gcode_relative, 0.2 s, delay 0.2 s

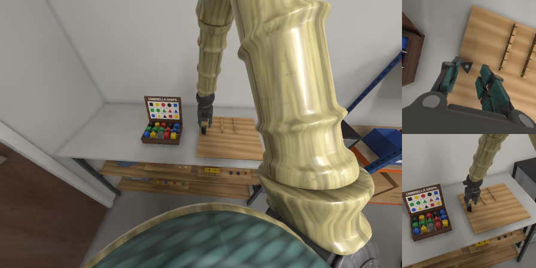R 686 -310 114, 26 -14 -96, -46 -89 0, 43. Base. Head -24 46. Camera 124 -33 661, 64 -28 -72, -41 -91 0

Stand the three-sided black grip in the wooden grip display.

G91 G1 X4.2 Y-0.5 Z-4.1 A2.7 B4.4 C-1.8 S43.2
